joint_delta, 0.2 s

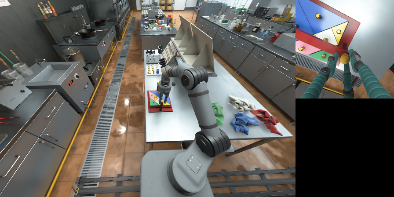R joints 50 -70 43 80 -18 66 -157, 573 24 972, 1 0 -100, -36 -93 0, 34. Torso joints 803. Base. Camera 18 166 1635, 66 -2 -75, -3 -100 0

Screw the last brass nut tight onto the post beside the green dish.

R500500500500500500524500 B500500500
